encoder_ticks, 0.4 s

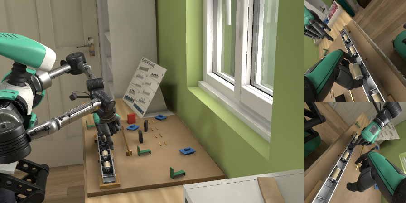R joints 135 81 -107 121 123 -67 -58, 451 -217 139, 16 0 -99, -1 100 0, 43, tips 15 7 124, 15 86 125, 6 44 74, -10 41 66, -21 40 59. L joints 124 36 -101 119 98 -54 -10, 431 -22 88, 14 17 -98, -1 99 17, 34, tips 15 -13 124, 15 -78 125, 6 -45 62, -10 -42 56, -22 -42 51. Torso joints 117. Base. Camera 393 -1501 686, 16 94 -30, 98 -18 -4
3588,2972,826,3422,3451,1286,1391,43,15,7,124,15,86,125,6,44,74,-10,41,66,-21,40,59,3463,2453,901,3405,3162,1429,1939,34,15,-13,124,15,-78,125,6,-45,62,-10,-42,56,-22,-42,51,117,0,0,2048

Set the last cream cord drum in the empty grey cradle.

3588,2972,826,3423,3451,1286,1391,43,15,6,124,15,86,125,6,44,74,-10,41,66,-21,40,59,3453,2453,896,3409,3147,1438,1944,19,16,-25,123,16,-66,124,6,-45,63,-10,-43,56,-21,-42,51,117,0,0,2048
